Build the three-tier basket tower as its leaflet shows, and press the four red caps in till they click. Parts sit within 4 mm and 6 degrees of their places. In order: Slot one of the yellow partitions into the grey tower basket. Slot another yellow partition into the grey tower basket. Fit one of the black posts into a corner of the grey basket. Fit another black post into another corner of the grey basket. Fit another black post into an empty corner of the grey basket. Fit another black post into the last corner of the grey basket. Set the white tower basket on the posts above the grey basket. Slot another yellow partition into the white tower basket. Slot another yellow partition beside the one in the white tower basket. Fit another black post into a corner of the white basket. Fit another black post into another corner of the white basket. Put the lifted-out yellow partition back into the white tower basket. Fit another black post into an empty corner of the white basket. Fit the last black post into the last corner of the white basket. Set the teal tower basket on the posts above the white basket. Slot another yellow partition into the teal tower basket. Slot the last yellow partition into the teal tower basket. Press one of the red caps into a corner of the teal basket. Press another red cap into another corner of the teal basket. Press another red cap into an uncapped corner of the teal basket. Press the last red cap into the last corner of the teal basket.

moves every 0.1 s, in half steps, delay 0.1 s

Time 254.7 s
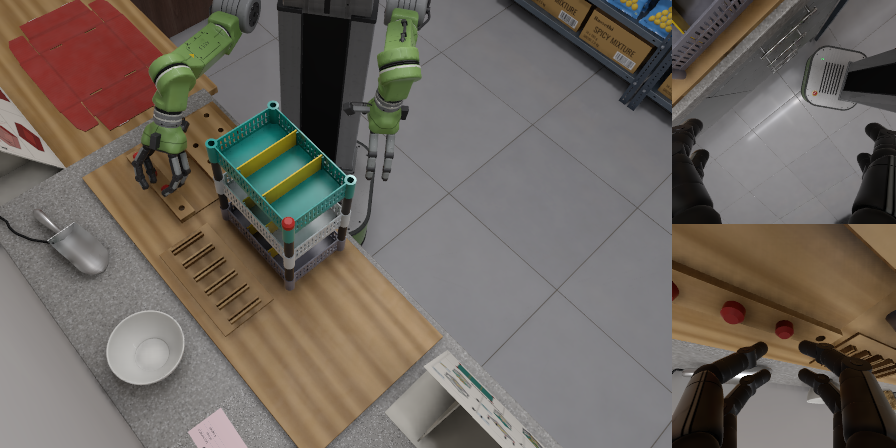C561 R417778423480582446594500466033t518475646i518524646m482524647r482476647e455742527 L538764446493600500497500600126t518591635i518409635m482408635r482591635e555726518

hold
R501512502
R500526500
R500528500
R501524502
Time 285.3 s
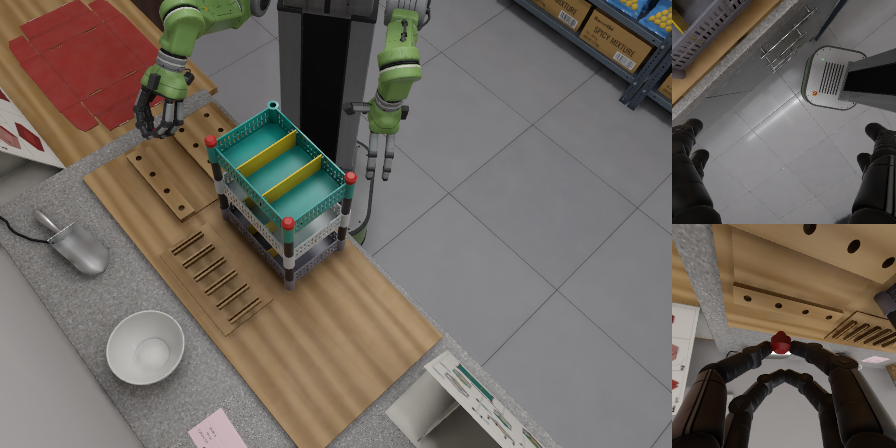C561 R419753443470576443589500454016t519481645i518513646m482505645r482496646e460742542 L538764446493600500497500600126t518591635i518409635m482408635r482591635e555727518

R587432489499482498500
R590432490501482497500
R590432490501482497500
R589432489500482500500
R587432489500482500500
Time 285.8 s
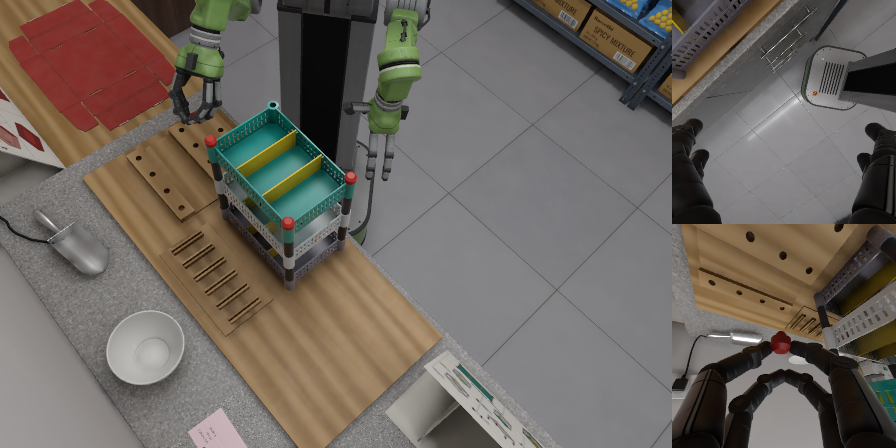C561 R446733439481576438595500470016t519481645i518513646m482505645r482496646e457737536 L538764446493600500497500600126t518591635i518409635m482408635r482591635e555727518

R589432489499482498500
R587432489499482498500
R587432489499482498500
R588434491499482498500
R588438491500480500500
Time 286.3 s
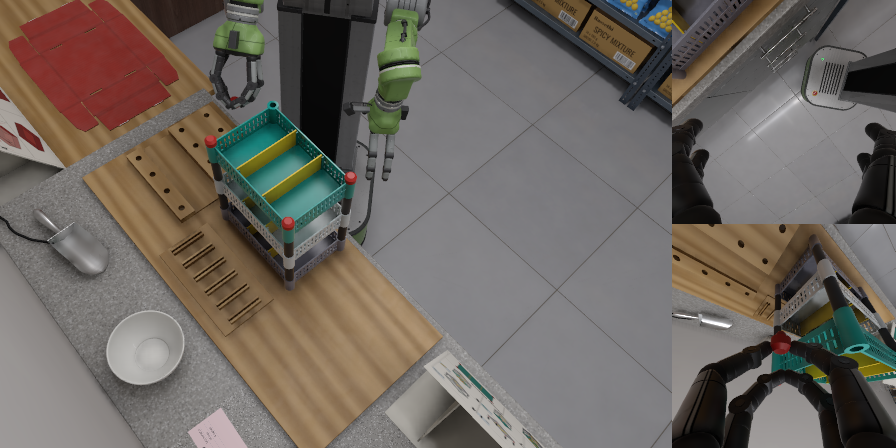C561 R470715436491576436599500486016t519481645i518513646m482505645r482496646e460727524 L538764446493600500497500600126t518591635i518409635m482408635r482591635e555727518

R582448492500480500500
R558478494499484498500e511478491
R534506498499486498500e502502505
R514514502e498512505
Rt499525487i501460474m500464474r500538472e499508503
